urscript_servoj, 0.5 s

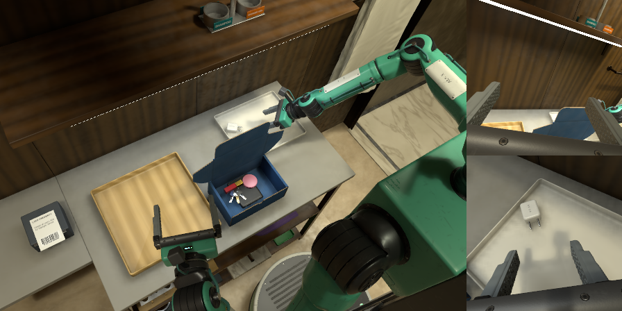R joints 80 22 -129 82 10 -14 -91, 680 -47 92, 50 50 -71, 70 -71 0, 66. L joints -15 20 70 139 -81 76 -21, 349 465 497, 93 -36 -7, -35 -93 13, 110. Torso joints 831. Base. Camera 39 606 1286, 40 -33 -85, -52 -85 9
servoj([1.4040, 0.3845, -2.2503, 1.4257, 0.1771, -0.2509, -1.5808]) # right
rq_move(102) # right
servoj([-0.2615, 0.3520, 1.2240, 2.4307, -1.4126, 1.3200, -0.3662]) # left
rq_move(0) # left
set_torso([0.831])
set_base([0.000, 0.000, 0.0000])

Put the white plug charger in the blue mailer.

servoj([1.4213, 0.1448, -2.3551, 1.1174, 0.2486, -0.0089, -1.5582]) # right
rq_move(130) # right
servoj([-0.2621, 0.3508, 1.2258, 2.4333, -1.4108, 1.3203, -0.3656]) # left
